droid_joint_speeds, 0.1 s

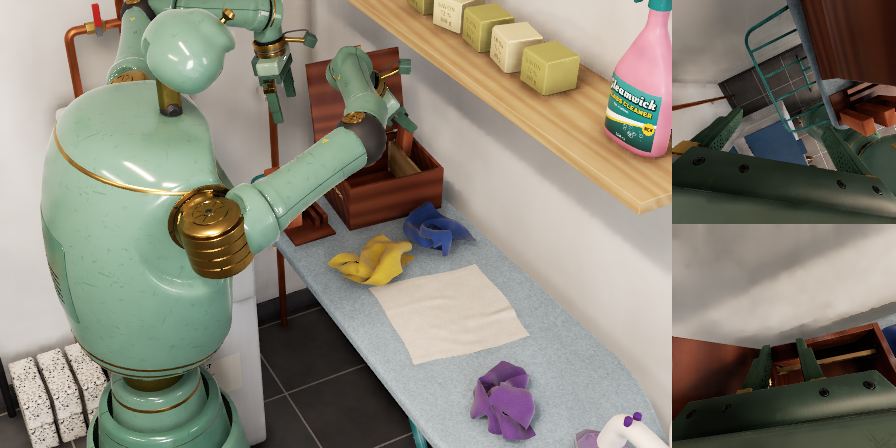R joints 111 -14 -97 61 -143 86 62, 627 144 1023, 67 7 -74, -4 -99 -13, 34. L joints 130 75 -104 125 136 -106 50, 418 311 1031, 14 -10 -98, -57 -82 0, 110. Torso joints 264. Base. Camera -237 -1411 2016, 33 74 -58, 91 -42 -1

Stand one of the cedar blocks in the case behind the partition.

[-0.04, 0.01, -0.02, 0.02, -0.03, -0.02, 0.04, 0.85, 0.00, 0.00, 0.00, 0.00, 0.00, 0.00, 0.00, 0.00, 0.000, 0.000, 0.000, 0.00]
